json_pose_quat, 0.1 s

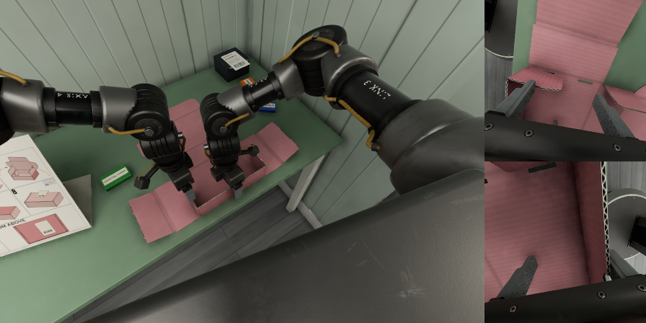R 440 -99 26, -3 -1 -100, -96 -28 3, 90. L 453 34 87, -1 0 -100, 96 28 -1, 90. Base. Head -20 58. Camera 115 -24 686, 50 -18 -85, -35 -94 0
{"right": {"position": [0.440, -0.099, 0.026], "rotation": [0.012, 0.799, -0.601, -0.009], "gripper": 0.090}, "left": {"position": [0.453, 0.034, 0.087], "rotation": [0.003, -0.602, -0.799, 0.005], "gripper": 0.090}, "base": [0.000, 0.000, 0.000], "head": [-0.354, 1.011]}

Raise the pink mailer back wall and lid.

{"right": {"position": [0.442, -0.099, 0.013], "rotation": [0.012, 0.799, -0.602, -0.009]}, "left": {"position": [0.453, 0.035, 0.083], "rotation": [0.000, -0.602, -0.798, -0.001]}, "head": [-0.352, 1.011]}
